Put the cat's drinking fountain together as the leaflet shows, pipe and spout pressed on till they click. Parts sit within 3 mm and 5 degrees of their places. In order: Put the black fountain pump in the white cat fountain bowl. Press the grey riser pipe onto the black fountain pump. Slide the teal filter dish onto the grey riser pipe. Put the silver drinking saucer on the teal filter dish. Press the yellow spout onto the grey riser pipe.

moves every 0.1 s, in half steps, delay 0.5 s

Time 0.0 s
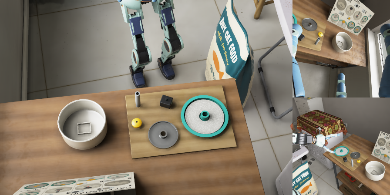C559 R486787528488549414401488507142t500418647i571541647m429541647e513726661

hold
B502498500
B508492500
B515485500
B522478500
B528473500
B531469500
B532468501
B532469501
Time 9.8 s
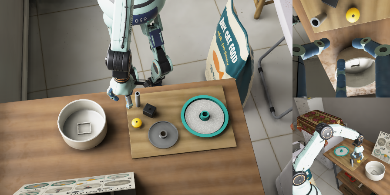C559 R480863467502600493445495417060t500461647i533519647m467519647e486754544

R535514507483496500500
R517508503
R506502500
hold
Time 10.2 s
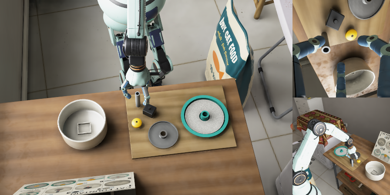C559 R495868472503595470451475416068t500458646i536521647m463521647e493747552

hold
R501504493514500500500
R503510486528500503500
R503512483534500503500
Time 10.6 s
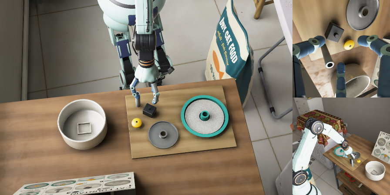C559 R500869473504593463453469418068t500458646i536521647m463521647e495746553

R502512484534500503500
R502514487534500503500
R503516489530500502500
R501526490518500502500
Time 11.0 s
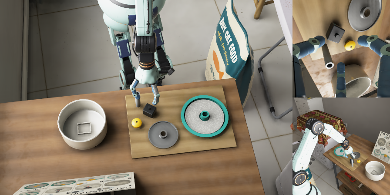C559 R501871472503596473453477415068t500458646i536521647m463521647e495749550

R500536494
R500544497
R500548500
R500548500
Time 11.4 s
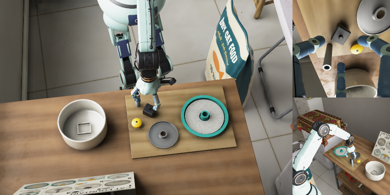C559 R501874470501600497453498412068t500458646i536521647m463521647e496759540

R500546500
R500538500
R500526500
R500514500
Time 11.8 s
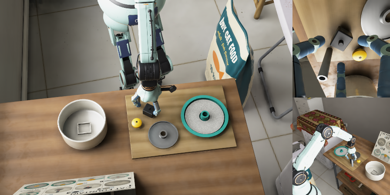C559 R501883469500600500453500412068t500458646i536521647m463521647e496766535

hold
hold
Rt500506500i495497500m506497500
Rt500512500i490494500m511494500
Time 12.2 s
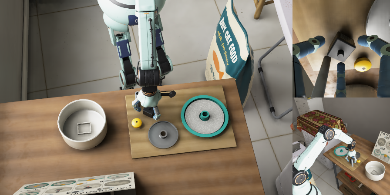C559 R501891469500600500453500412068t500458646i536521647m463521647e497770532

Rt500512500i489494500m511494500
Rt500511500i489494500m510494500
Rt500500499i497499499m503499499
Rt500502498i493496496m508497496
Rt500506497i487493494m514494494
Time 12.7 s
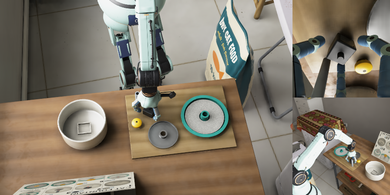C559 R501892469500600500453500412063t500461647i534520647m466519647e497771532

Rt500508497i486493494m514493494
R500498500i486495496
R500484500
R500468500m513495496
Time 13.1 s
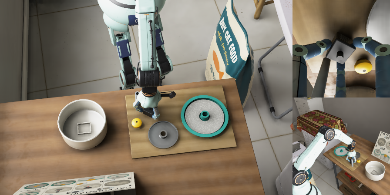C559 R501892469500600500453500412048t500470646i529516647m471515648e497770532

R500460500
R500462500
R500476500
R500492500
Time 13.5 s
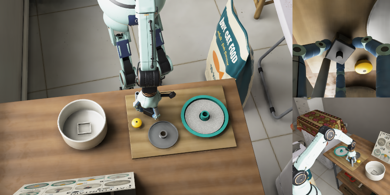C559 R501891469500600500453500412046t500471645i529515646m472514646e497770533

hold
hold
R500482500
R500458500
